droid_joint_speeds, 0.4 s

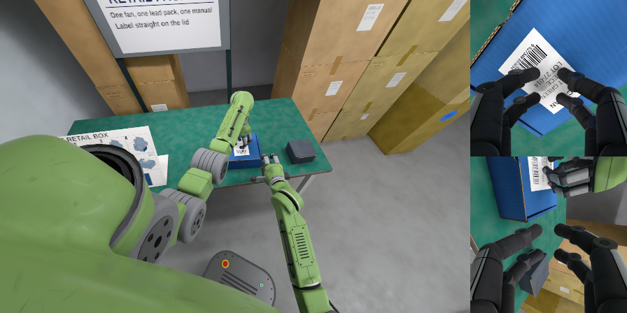R joints -35 -31 50 85 7 -47 18, 528 93 175, 77 46 -44, 38 23 90, 14, tips 19 -15 146, 18 15 146, -18 15 146, -18 -15 147. L joints 7 24 41 35 43 -124 -68, 621 261 109, 0 0 -100, 25 97 0, 20, tips 18 18 146, 18 -18 146, -18 -18 146, -18 18 146. Torso joints 751. Base. Camera 97 32 788, 52 26 -81, 44 -90 0

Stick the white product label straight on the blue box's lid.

[0.22, -0.14, 0.06, 0.13, 0.32, -0.07, -0.30, 0.89, 0.000, 0.000, 0.000, 0.000, 0.000, 0.000, 0.000, 0.000, 0.000, 0.000, 0.000, 0.000, -0.01, 0.04, -0.13, -0.01, -0.09, 0.15, -0.08, 0.84, 0.000, 0.000, 0.000, 0.000, 0.000, 0.003, 0.000, 0.000, 0.000, 0.000, 0.000, 0.000, 0.000, 0.000, 0.000, 0.000]
